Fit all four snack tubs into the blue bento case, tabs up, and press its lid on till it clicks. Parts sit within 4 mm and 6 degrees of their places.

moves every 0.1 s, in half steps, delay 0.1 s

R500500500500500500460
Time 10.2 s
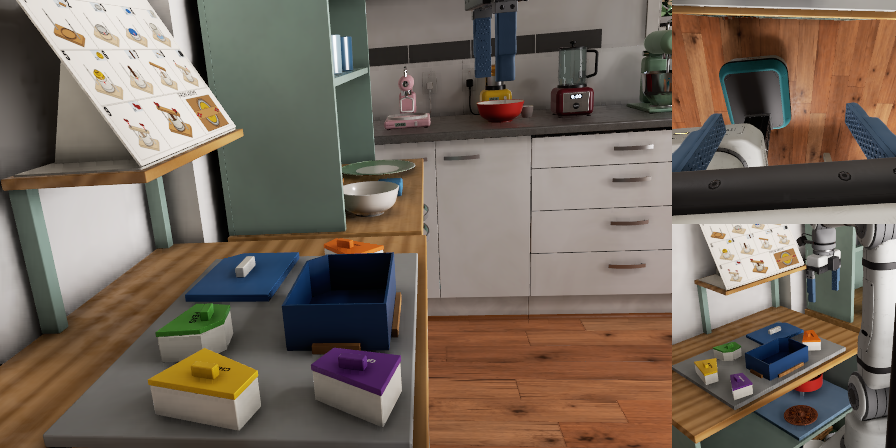C516 R547510438500600500503500600110e621437383

R497504503500502500460
R491512508500504500460
R479526519500506500460
R466542531500510500460
R450560547500518500460
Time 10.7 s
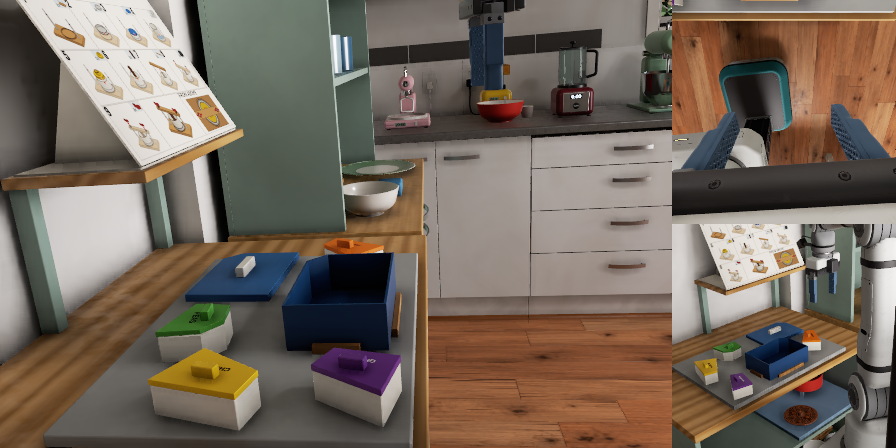C516 R543515442500600500508500600075e616437387

R438572558500522500460
R431578567500524500464
R424580572502526501500
R422580575502528501500
R422580575502530501500
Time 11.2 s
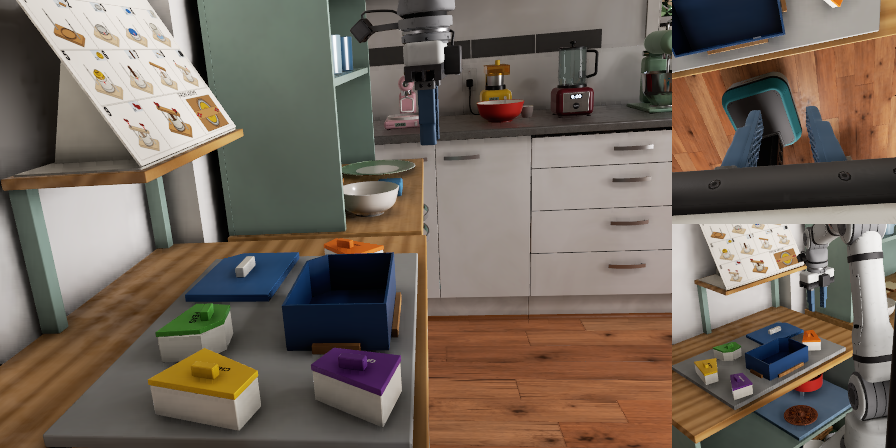C516 R526534458501600499529500596030e594444404

R422580575502530501500
R422578575502528501500
R423578574500526503500
R425580571500526503500
R435574563502524501500
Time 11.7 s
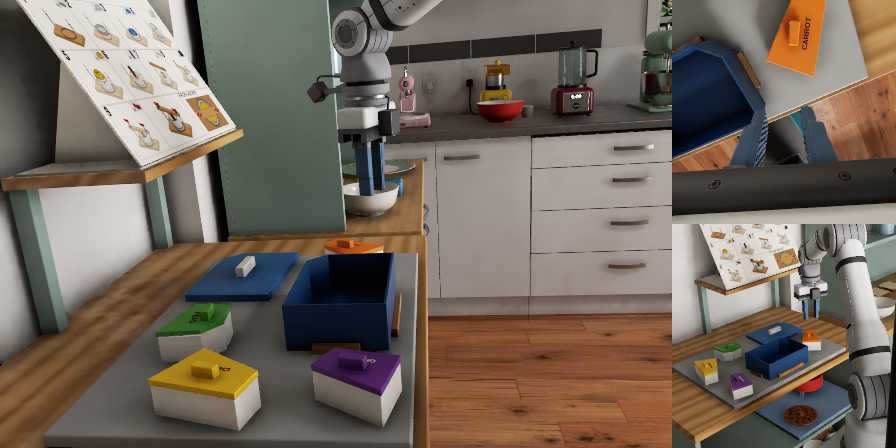C516 R506555477500600499552501586030e573461423

R446564552502520501500
R462546536502514501500
R476530522500508500500
R488514511500504500500
R493506505
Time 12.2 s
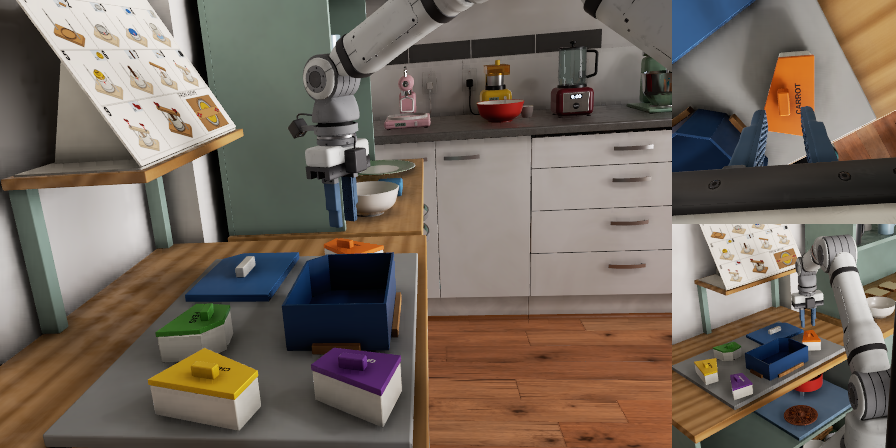C516 R497566485500600499561500579030e564472430

R499500502
hold
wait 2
R501510498502500501500
R505522497
R505534497
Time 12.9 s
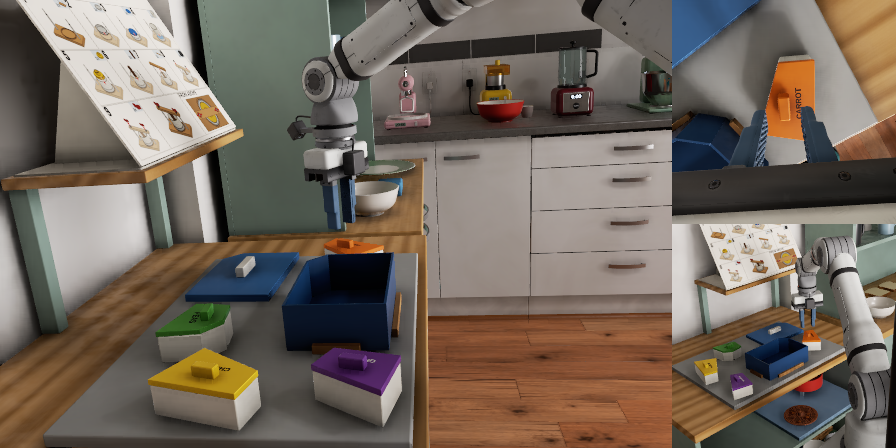C516 R497567486500600500561500579030e564473431

R501538498
R500532500
R500522500500500500478
R500510500
R500504500
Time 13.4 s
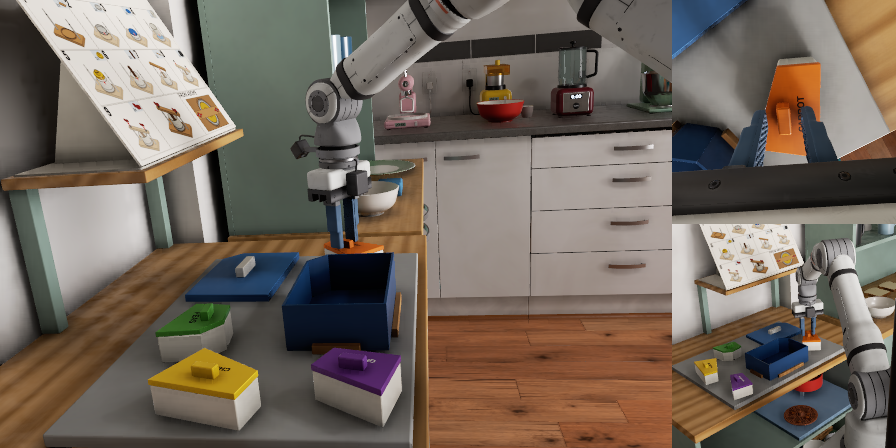C516 R497575485500600500561500579030e562475432

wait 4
R500500500500500500496
hold
hold
R501482498
R502462494500504500500
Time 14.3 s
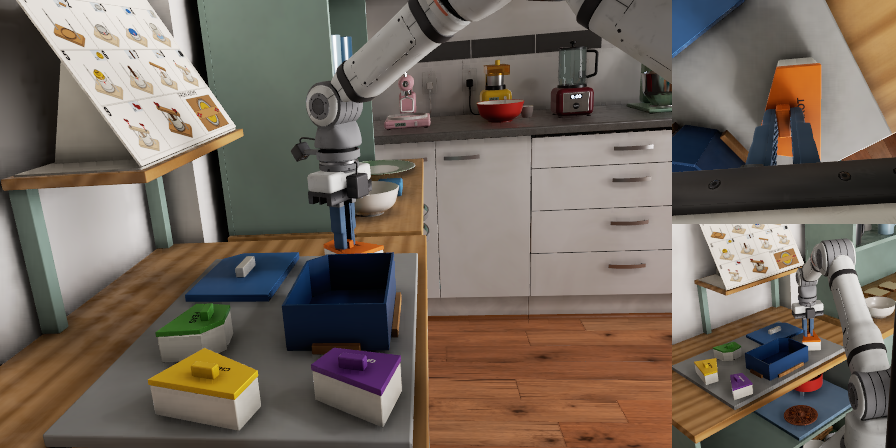C516 R497576485500600500561500579011e562476432

R504430480500518500500
R506410458500534500500
R511412431500556500500
R517434408500574500500
R517466392499586502500
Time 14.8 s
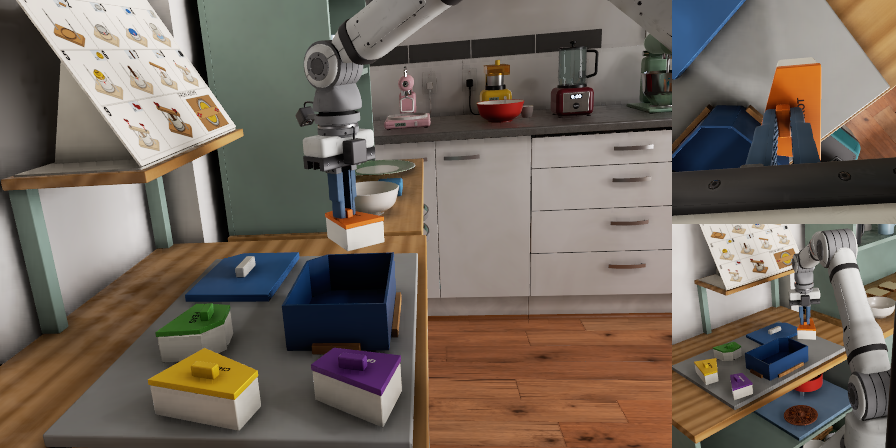C516 R499558475499600501582500557011e569462421

R517492389499592502500
R515508401498582499500
R513512422498564499500
R508510450499542502500
R505506473499524502500
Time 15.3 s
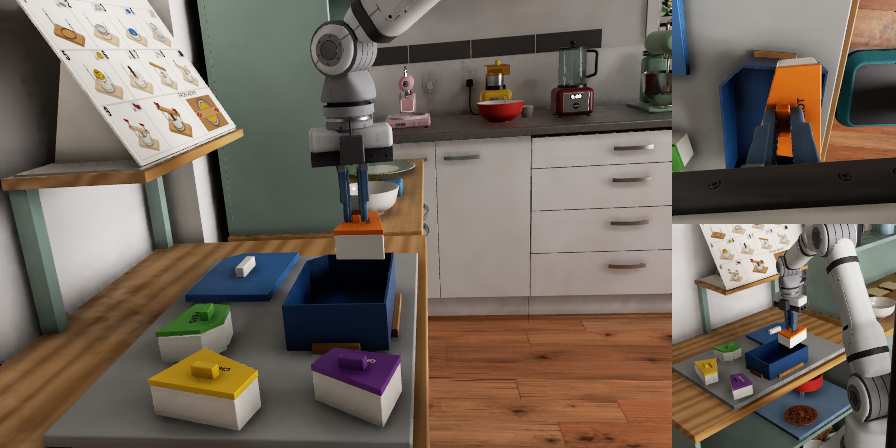C516 R503556452500600501600500497011e574454410

R502500488
R500500497498504499500
hold
R502500501500500500500
hold
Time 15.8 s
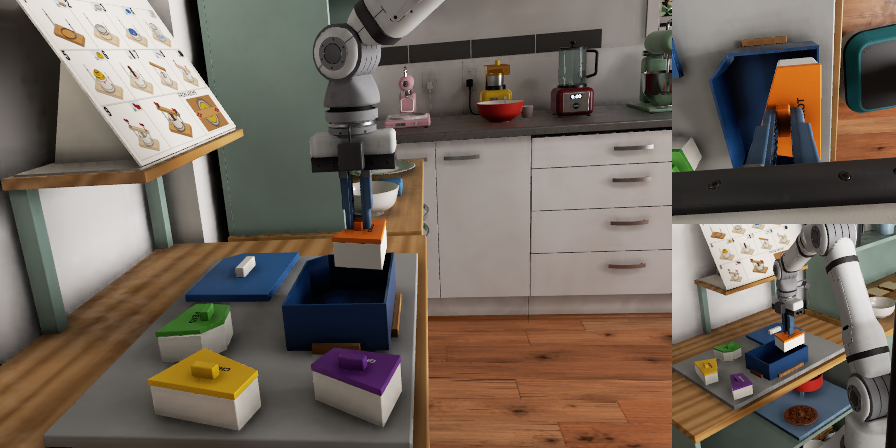C516 R503557448500600500599500486011e575453408

hold
R500506500
R503516500
R503532500
R500544500
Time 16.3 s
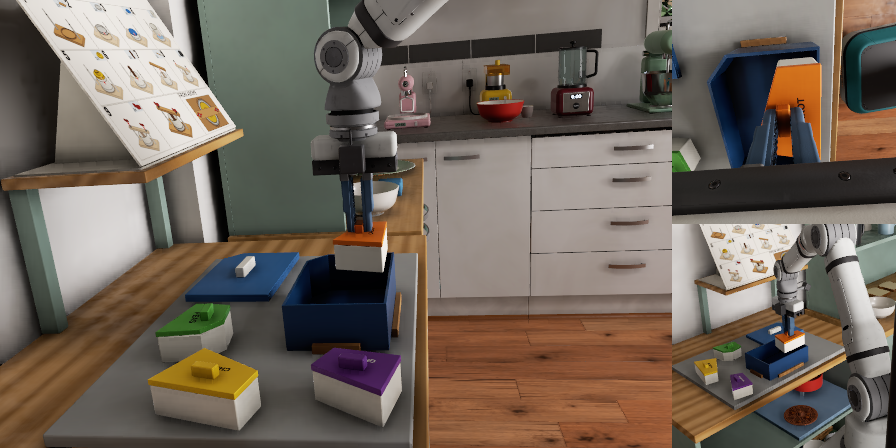C516 R504559448500600500599500486011e574454409

R502552501
R503552503
R505542504
R505534504
R504524501
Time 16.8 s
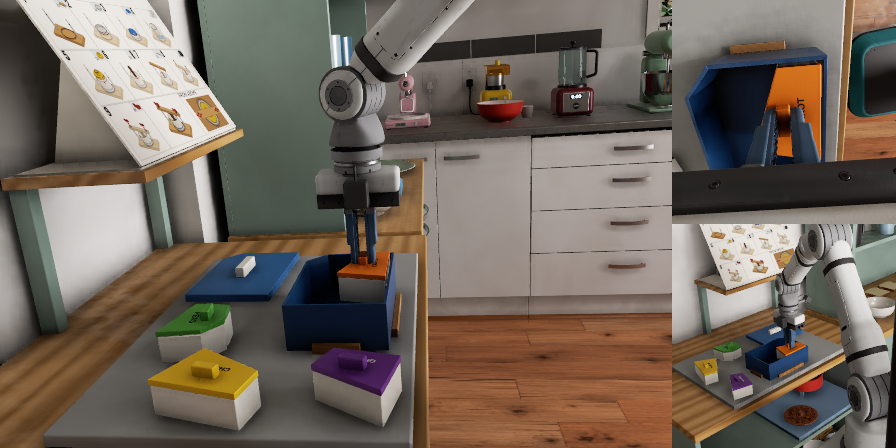C516 R504571449500600500599500486011e570457411

R502514501
R502504501
R502500501500500500512
hold
hold
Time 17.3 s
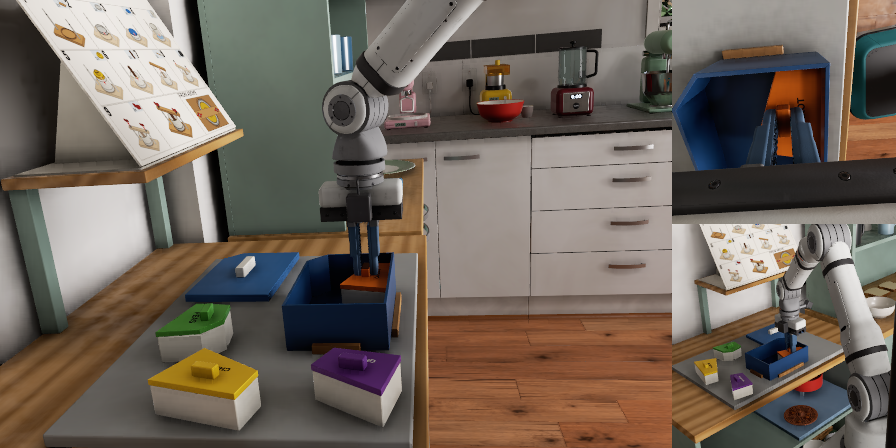C516 R505575449500600500599500486011e569459412

hold
hold
hold
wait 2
R500484500
R499464494500498500500
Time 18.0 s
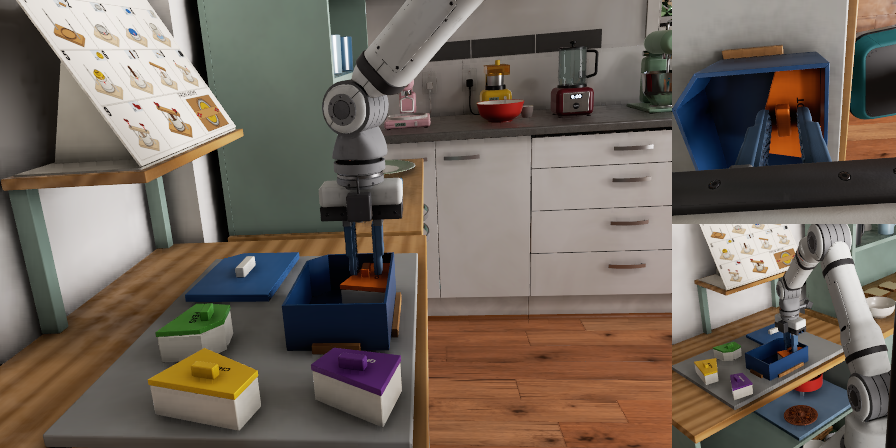C516 R505574449500600500599500486023e569458412

R498440483500490500500
R497432466500480500507
R493450440500462500500
R489476413500448500500
R487494390498434499500
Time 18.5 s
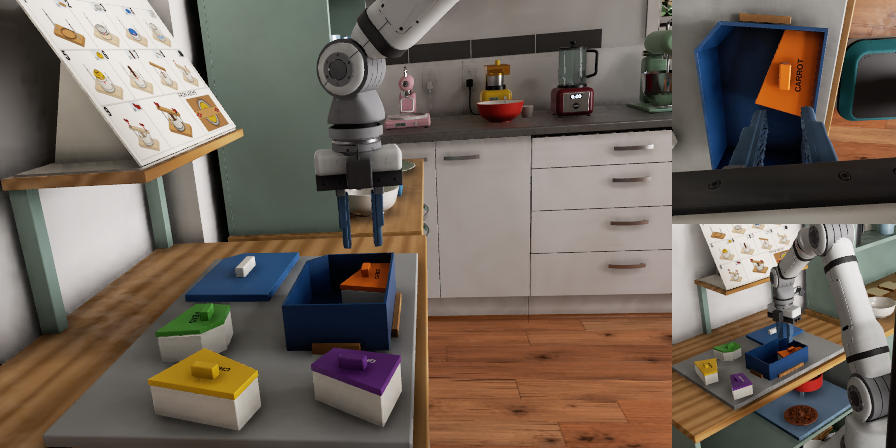C516 R504561440499600500600501506030e574453406

R486498379498426499500
R486502371500420500500
R486504371500420500500
R486512373500422500500
R485520381498426499500
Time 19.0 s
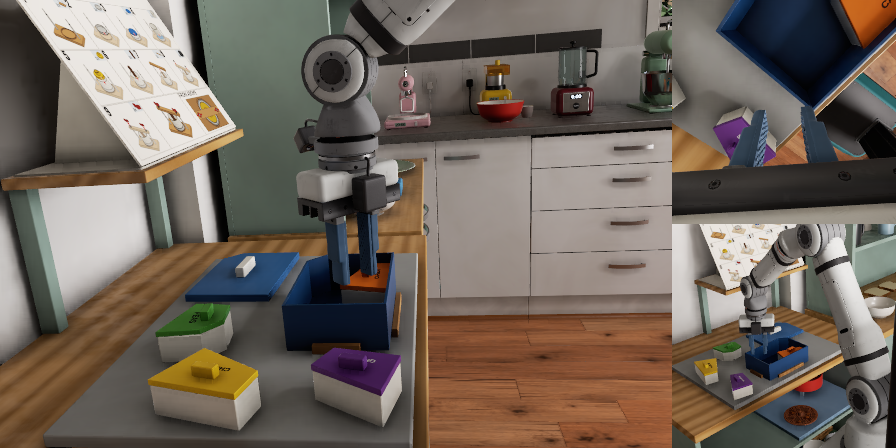C516 R500562408500600500575500567030e575450393

R487530398498436499500
R490534419498450499500
R494526448499468502500
R497516472499482502500
R500506487
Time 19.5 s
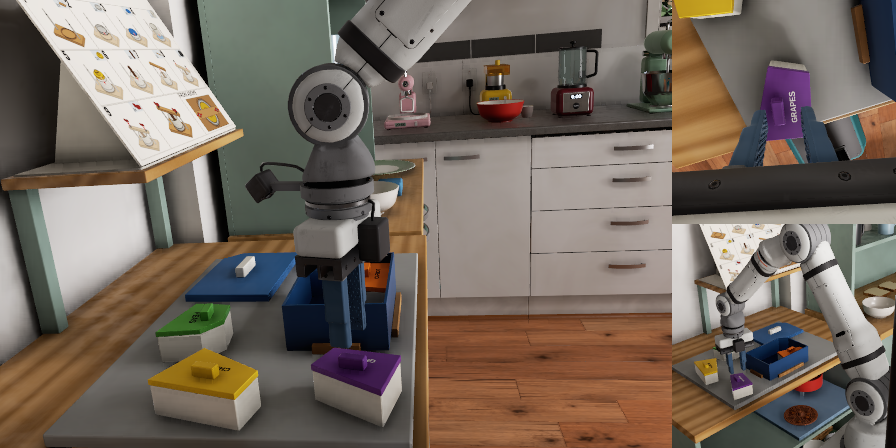C516 R498568387500600500538500593030e571451384

R500504497500498500500
R500500500
hold
hold
hold
R501512498
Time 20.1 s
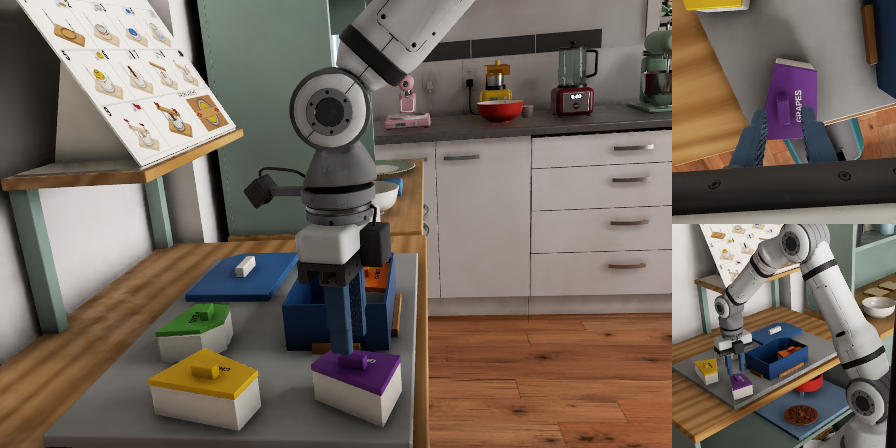C516 R498569386500600500536500593030e571452384

R503524497498502499500
R503532497
R500526500500500500478
R500516500
R500508500500500500500
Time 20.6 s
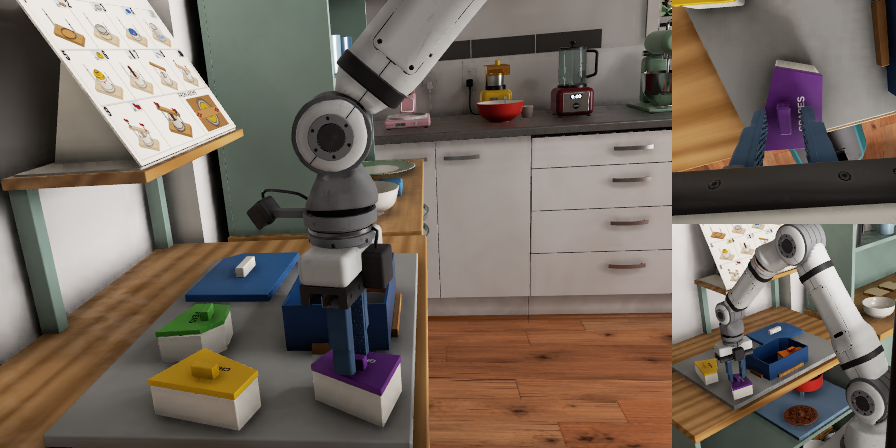C516 R498575386500600500536500593028e567454384

hold
R500500500
hold
hold
R500498500500500500496
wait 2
R500500500
R500498503500502500500
R502484510500510500500
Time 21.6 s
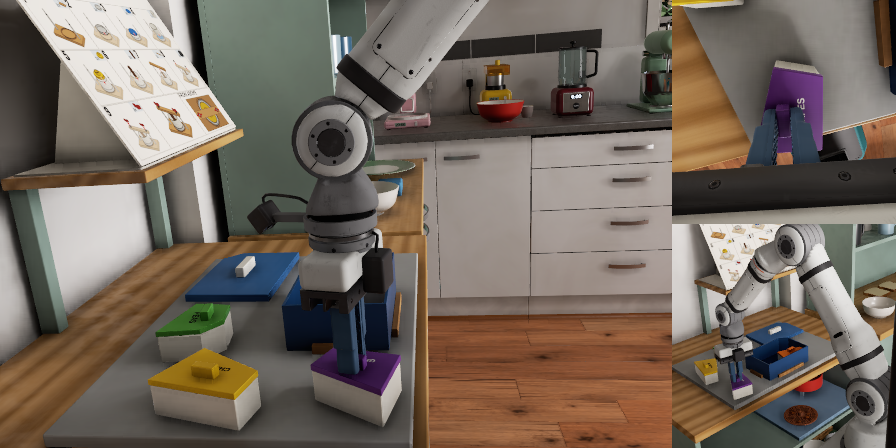C516 R498576386500600500536500593011e567454384

R502464523500520500500
R502432544500540500500
R503412565500560500500
R505414588500582500500
R505432603500598500500
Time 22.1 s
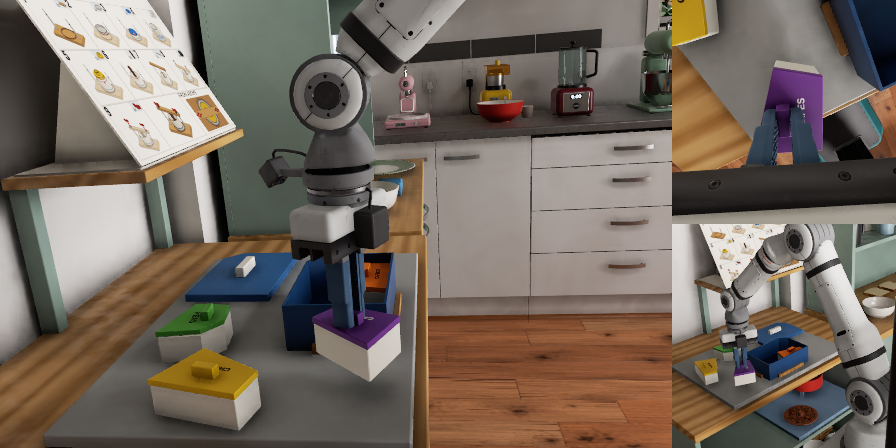C516 R498564394500600499560500580011e574450387

R505466609500604500500
R505492606501600498500
R505508590501586498500
R503512571500566500500
R502508544502542501500
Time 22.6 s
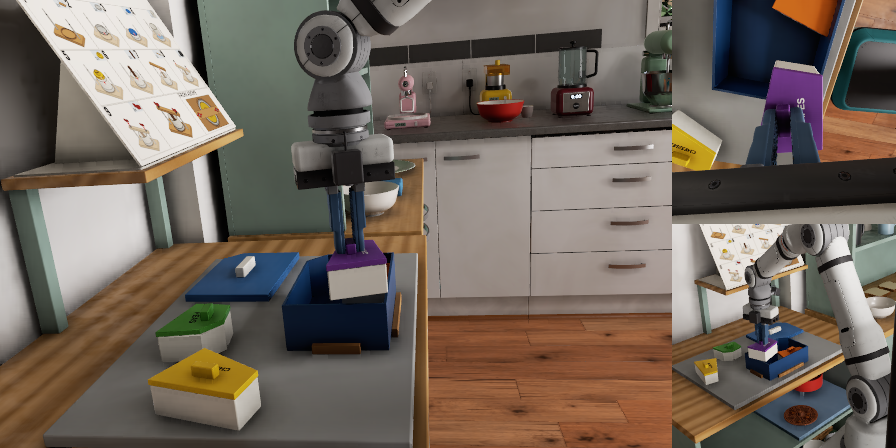C516 R500556420501600499600499508011e576450396

R501506524502524501500
R501502508
R500500503500504500500
hold
hold
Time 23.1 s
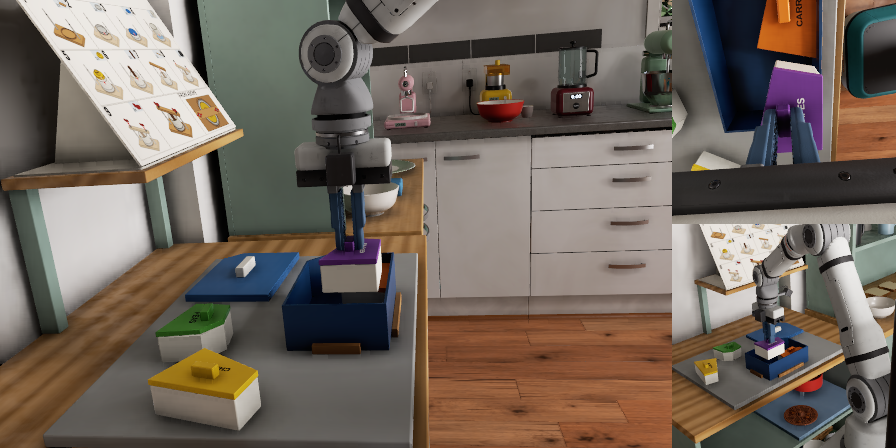C516 R500557427500600500599500486011e575451399

R501508498
R503518500
R503532500
R500544500501500498500
R501552498
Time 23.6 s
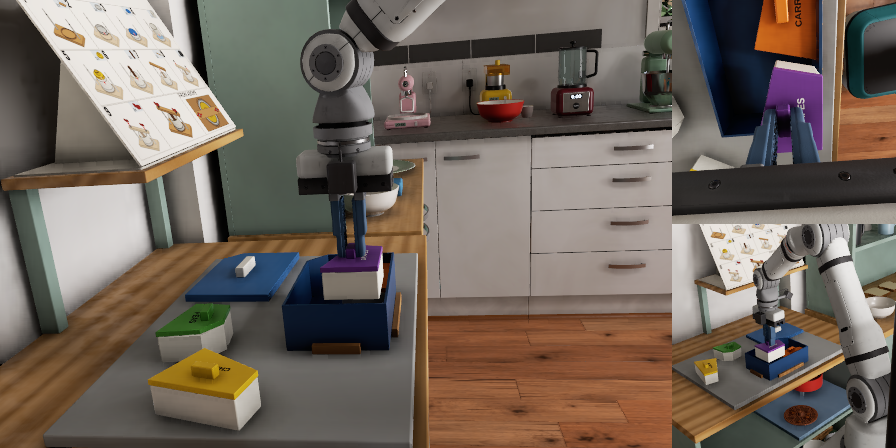C516 R500561427500600500599500486011e574452400

R503552497
R505544497
R505534497
R503522497
R503514497
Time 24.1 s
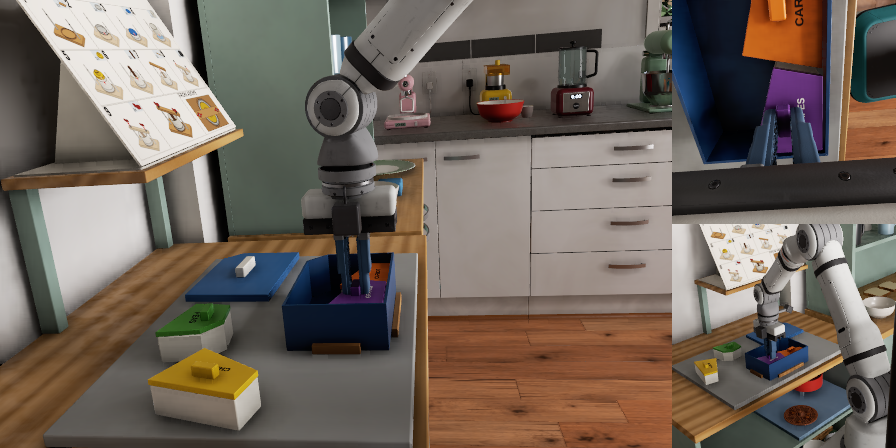C516 R501573426501600500599499486011e568455401

R501506498
R501502498500500500512
R500500500
hold
hold
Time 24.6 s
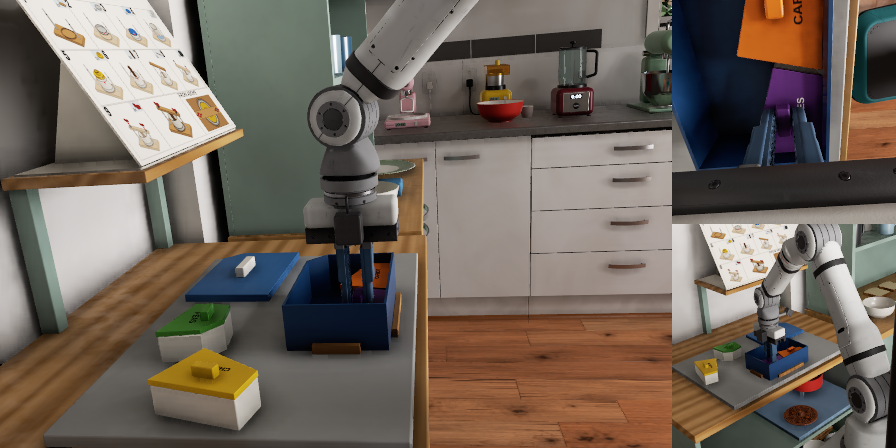C516 R501575426501600500599500486019e568456401

hold
hold
R500484500
R498466499500498500500
R492444491499492502500
R480434481500482500500
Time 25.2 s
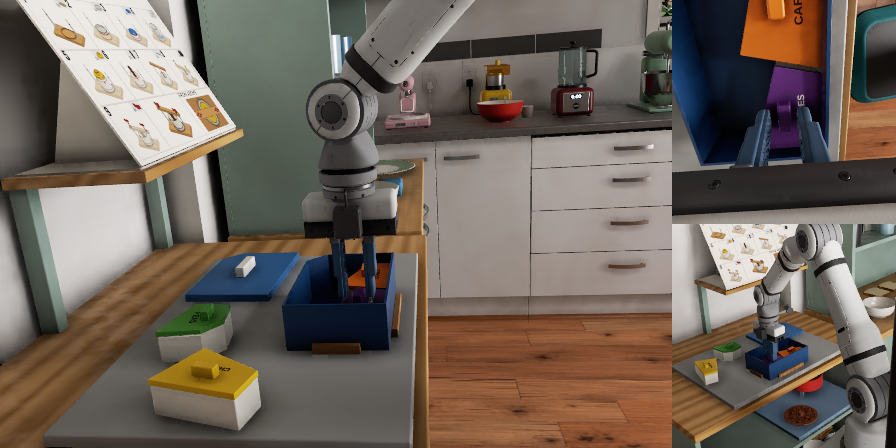C516 R501571426500600500599500486023e569455401

R461446465500466500500
R446472449500450500507
R427492434498434499500
R417498425498424499500
R411502420500420500500
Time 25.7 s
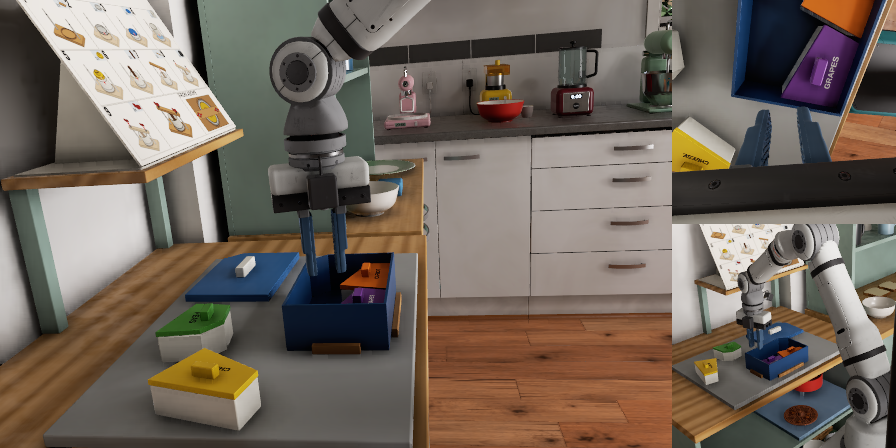C516 R490561416500600500598500521025e568455396

R411506420499420502500
R412514421499422502500
R417524425499426502500
R430530437500438500500
R447530451500450500500
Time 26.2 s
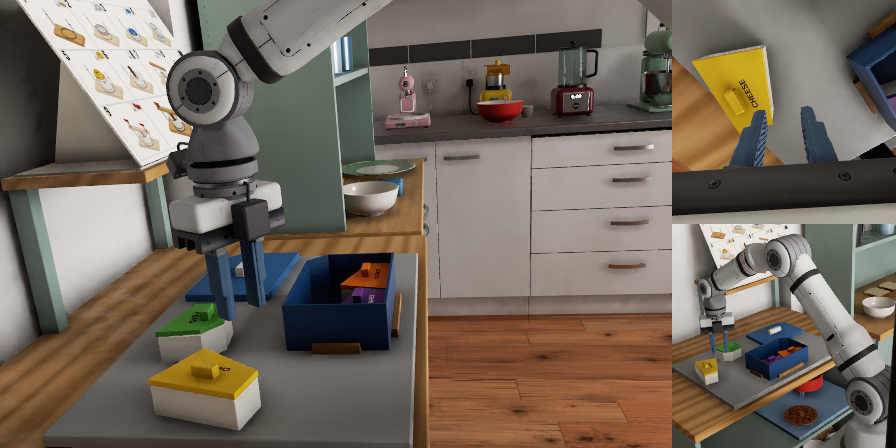C516 R468564395501600500561500579030e552467388

R468522470499468502500
R482514485499482502500
R492506494
hold
hold
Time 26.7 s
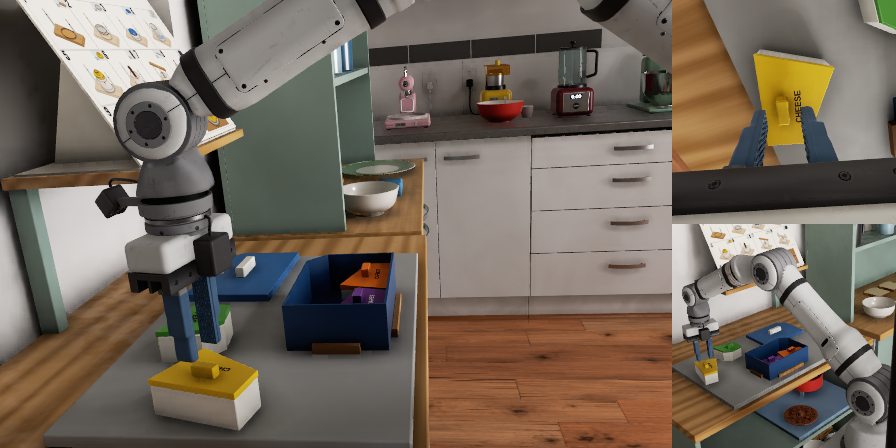C516 R459569388501600499538500592030e545474385

hold
hold
hold
R503512500
R505524497502500501500
R505530497
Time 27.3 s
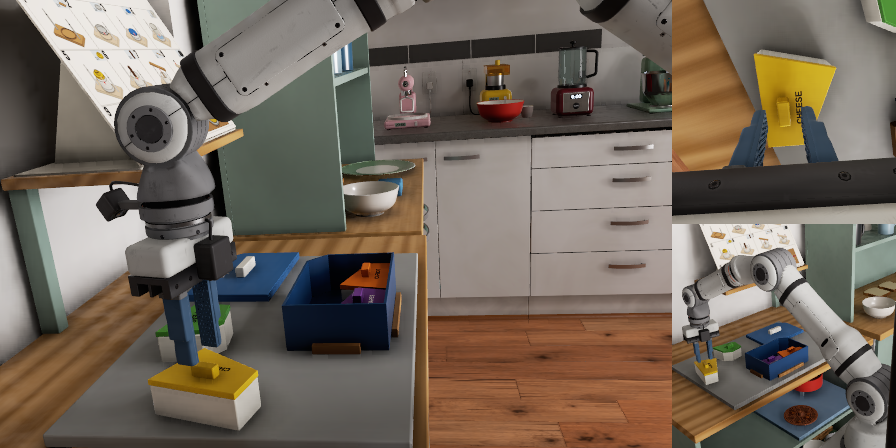C516 R460571387501600499539500592030e545474385

R503526497500500500478
R500518500
R499510502
hold
hold
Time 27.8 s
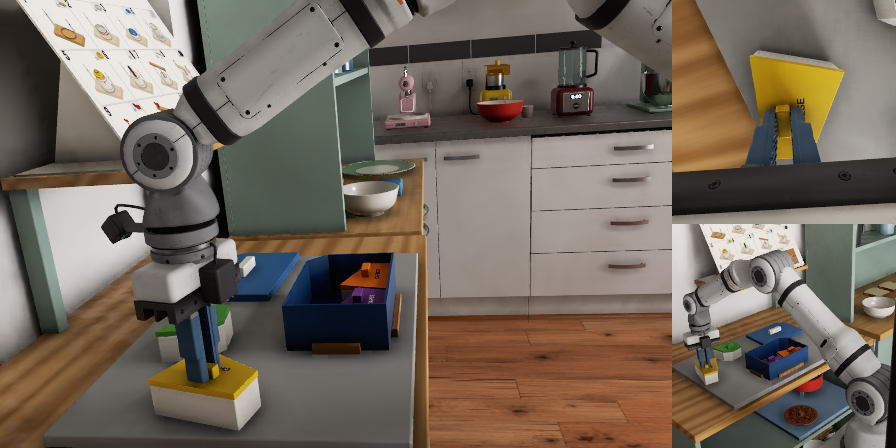C516 R460576387500600500539500592012e543476384

hold
R501498498500500500496
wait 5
R502498501
hold
hold
hold
R507480511502508501500
R516456524502520501500
R531422550500542500500
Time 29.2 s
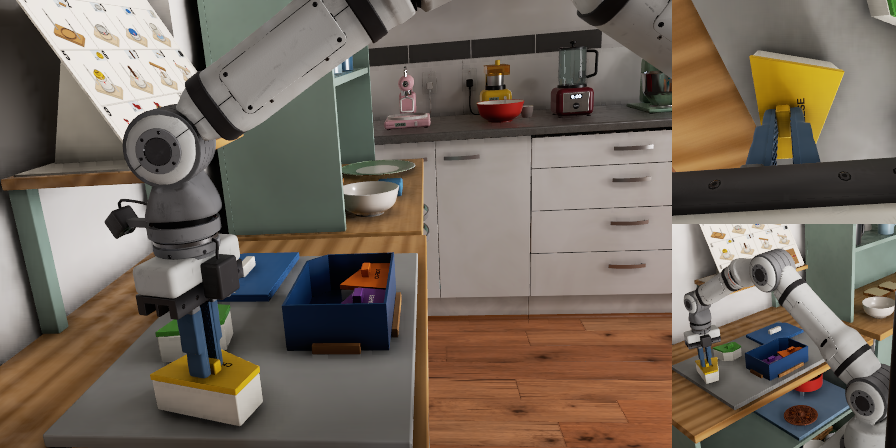C516 R461573388500600500542500591011e544475385

R545404571498562499500
R558414593500580500500
R568440606500594500500
R570472613500600500500
R568496612500596500500
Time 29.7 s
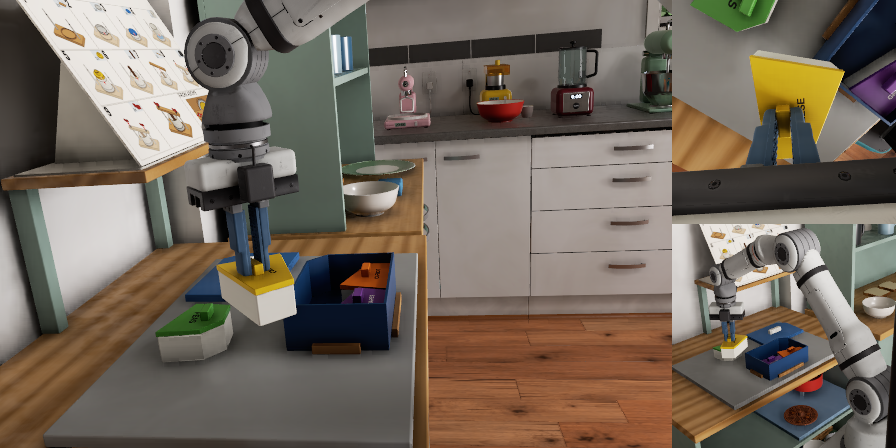C516 R474555410500600500589500546011e558462393

R558510596501584498500
R546512575501568498500
R530510548500544500500
R518506528500524500500
hold
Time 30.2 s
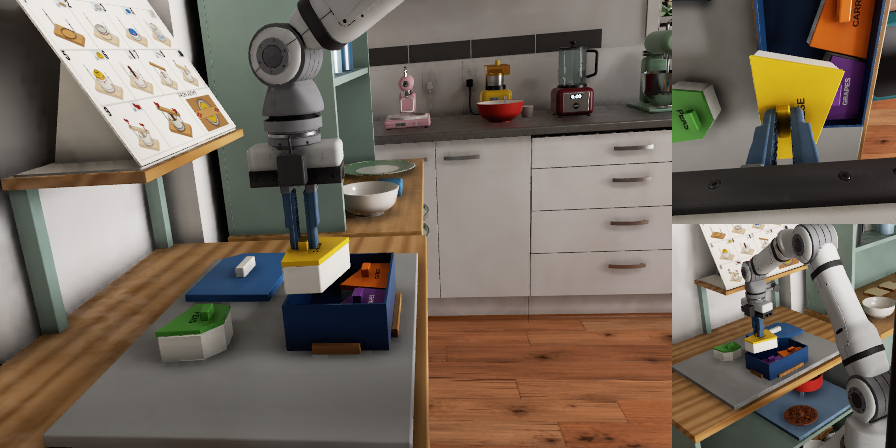C516 R486557430500600500599500487011e565458402

R503500503
R500500500500500500500
hold
hold
R500506500
R500518500
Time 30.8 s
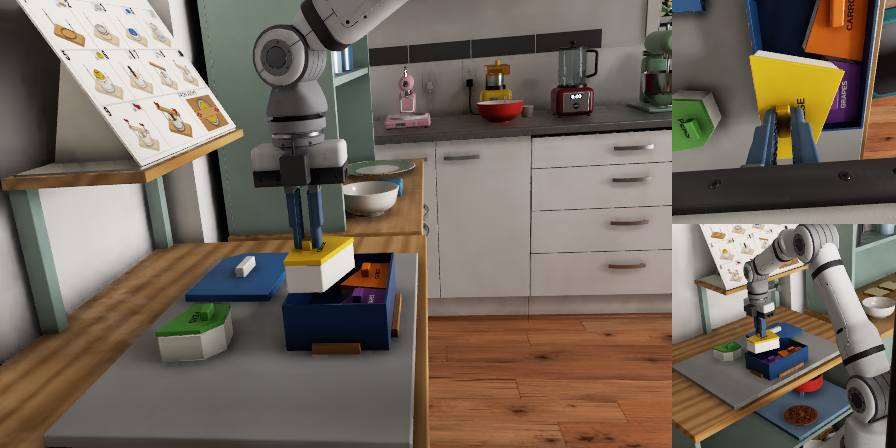C516 R486557431500600500599500486011e565458402

R500532500
R498544499499500502500
R500552497
R498552499
R498544499
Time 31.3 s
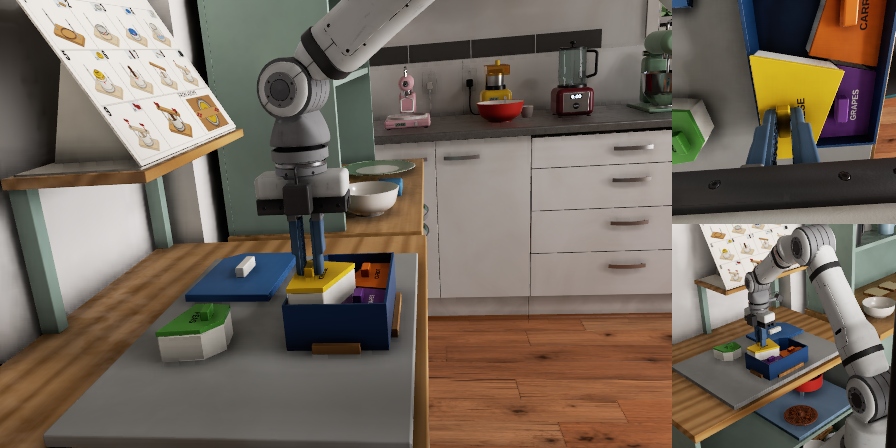C516 R486567430500600499599500486011e562460404

R498536499
R498524499
R498514499
hold
R500502500500500500510
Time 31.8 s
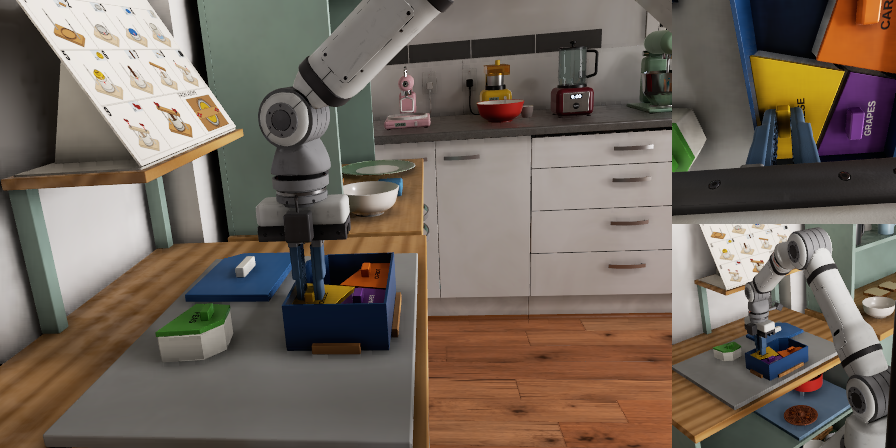C516 R486575430500600499599500486011e559463405

R500500500500500500508
hold
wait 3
R501482498
R498464499
R487444497500498500500
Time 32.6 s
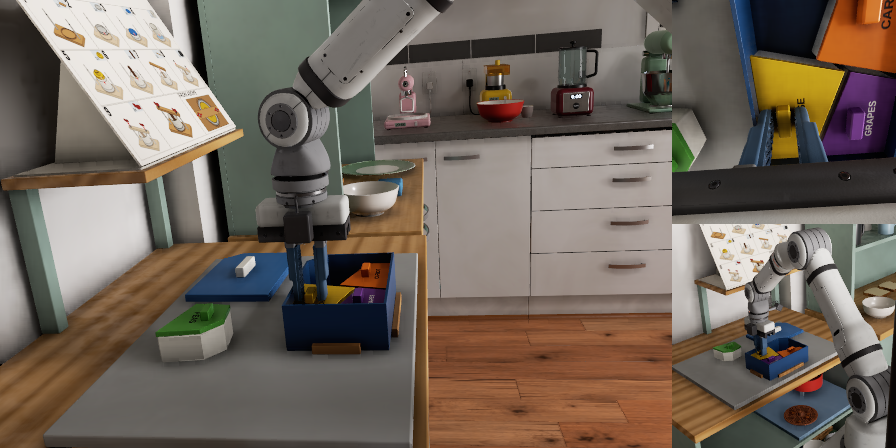C516 R486574430500600499599500486019e559463404

R470440496
R444456492500494500500
R422482487501492498511
R401506485501488498500
R392518483500488500500
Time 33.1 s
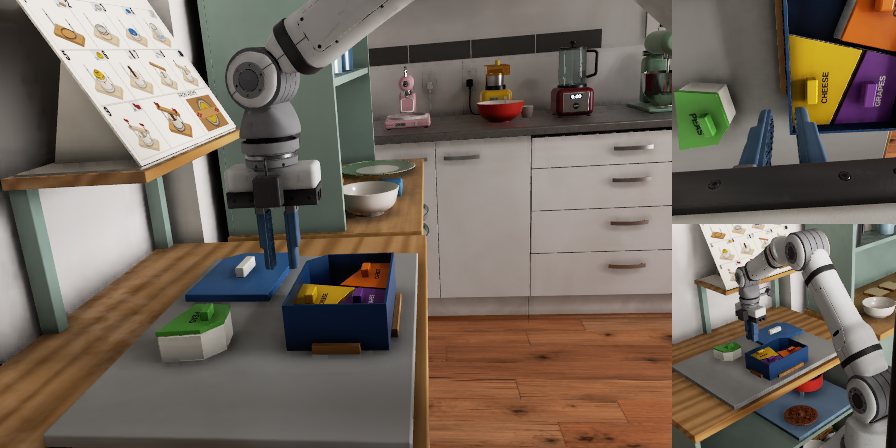C516 R475562428500600499599500490020e556465403

R403526484500490500500
R425528487500492500500
R452522491
R474512497500496503500
R490504499
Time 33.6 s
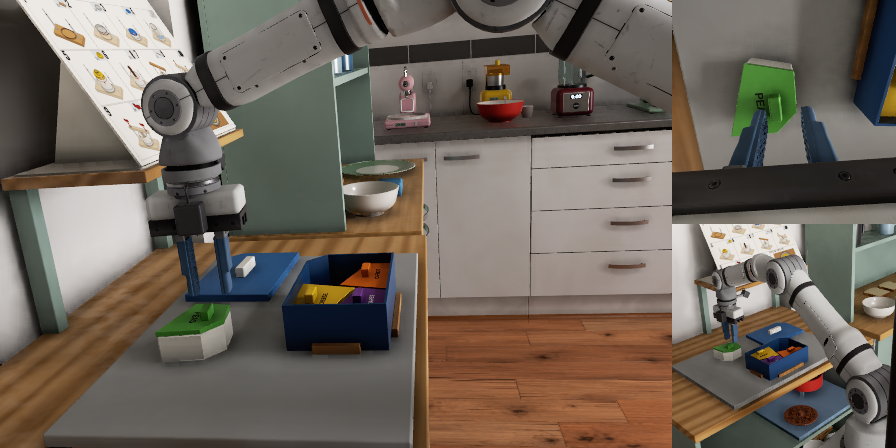C516 R454568425501600500600499498030e540484403

hold
hold
hold
R500510500
R500524500
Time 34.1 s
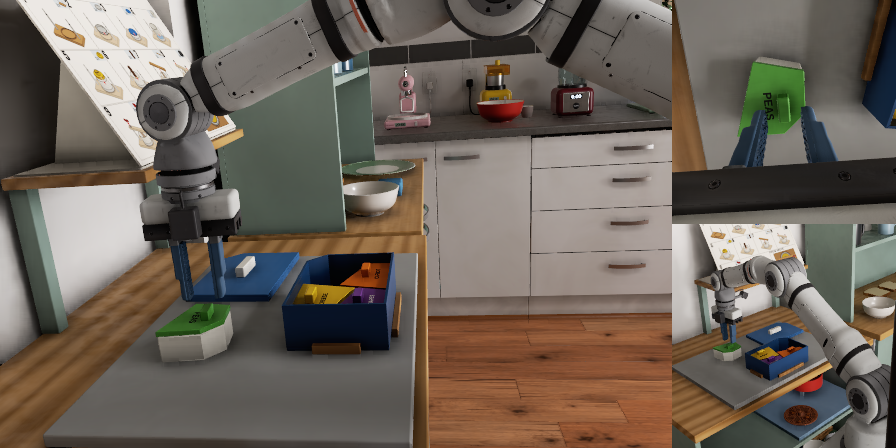C516 R452569424500600500600500499030e540486403

R500532500
R500528500500500500478
R501518498
hold
R500502500
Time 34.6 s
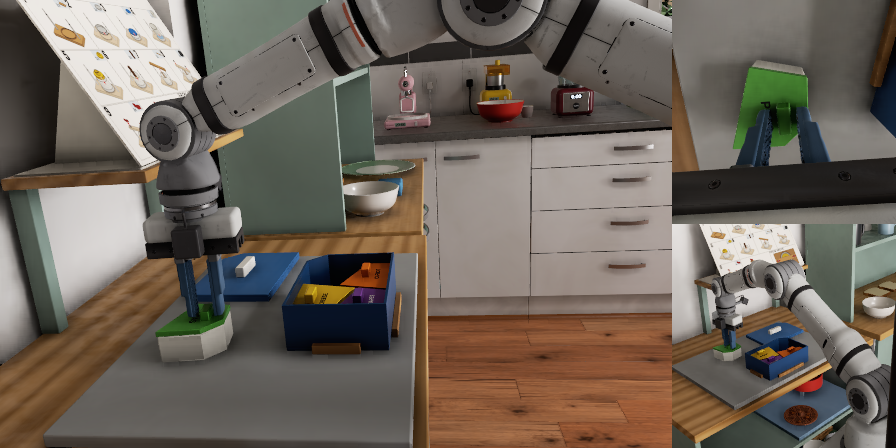C516 R452575424500600500600500499013e538488403

hold
hold
R500500500500500500496
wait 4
R500502500
hold
hold
R503486503500492500500
R509468508500482500500
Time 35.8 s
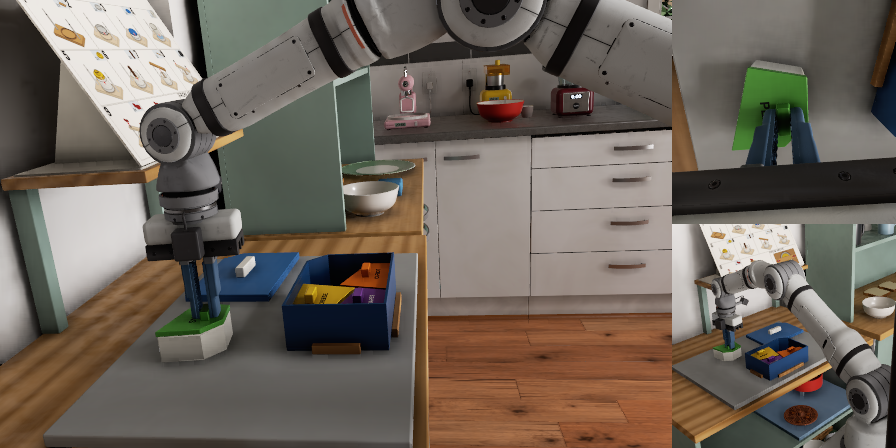C516 R452575424500600500600500499011e538488403

R517436514500464500500
R526414519500446500500
R534410525501426498500
R540426531501412498500
R541454532500402500500
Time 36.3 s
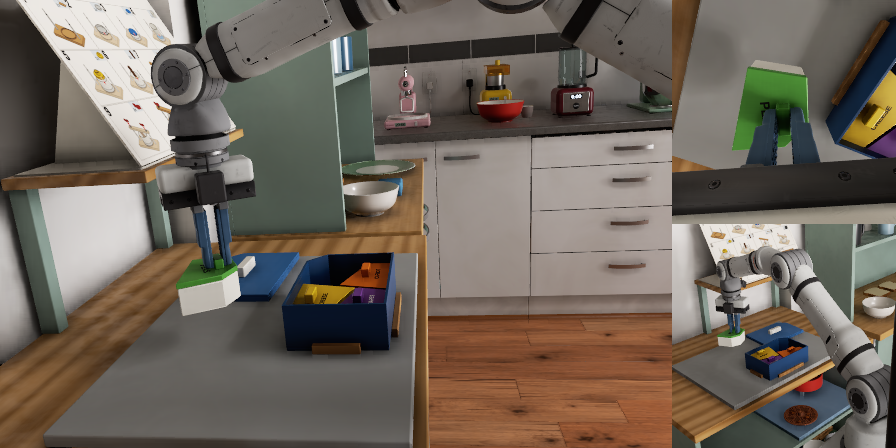C516 R458558429500600500590500544011e544479404

R543478533500398500500
R544494534500398500500
R543498533501398498500
R544500534501398498500
R543498533500398500500
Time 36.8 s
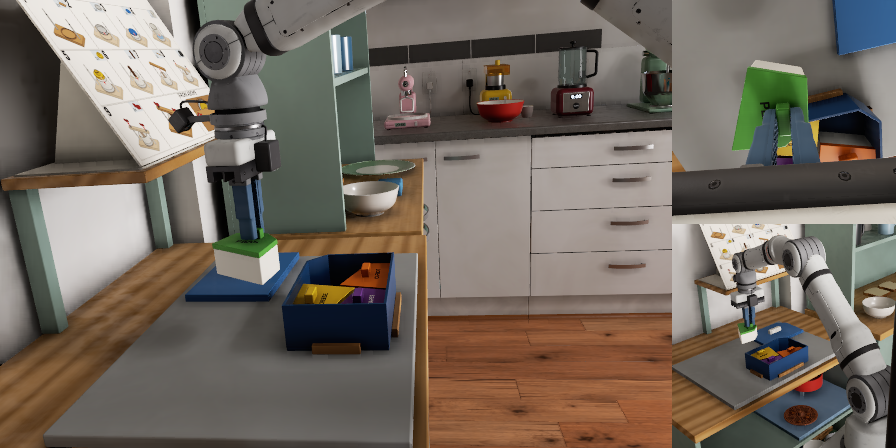C516 R469554438500600500522500597011e553470407

R544500534500398500500
R543498533500398500500
R544500532500398500500
R544500532500400500500
R543506533501402498500
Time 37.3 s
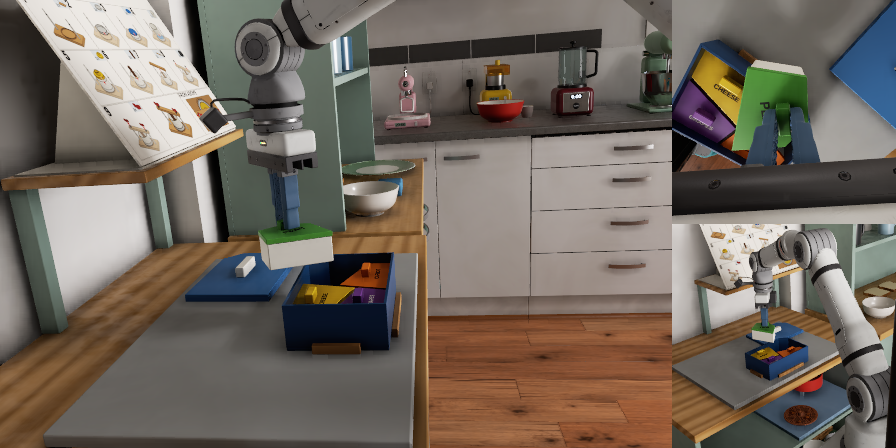C516 R480554446499600499437500578011e560465410

R540508531501408498500
R534510525500422500500
R526510519500440500500
R515506513500460500500
R509504508500478500500
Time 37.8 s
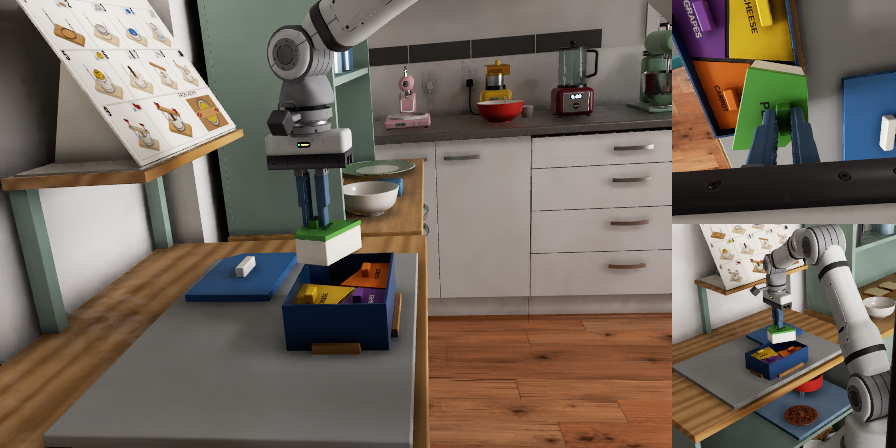C516 R489557453500600499402500521011e564462413

hold
R502500501500498500500
hold
hold
R501506498501500498500
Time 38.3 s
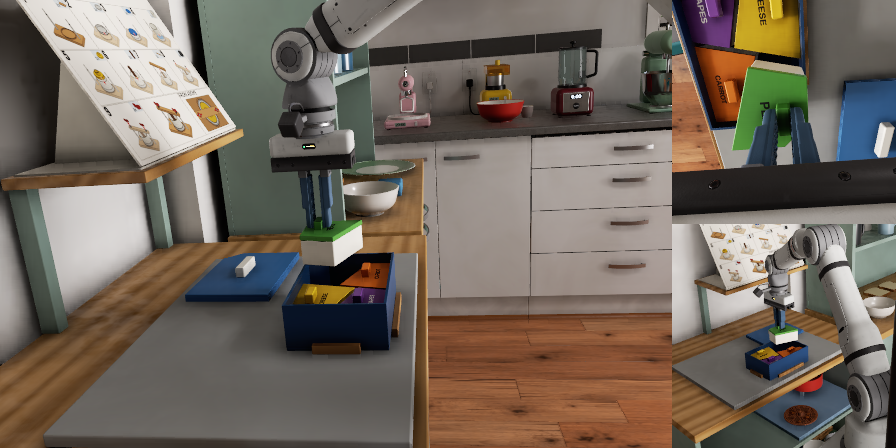C516 R489557454500600499401500515011e565462413

R501516498
R501532498
R500544500
R500552500
R500552500
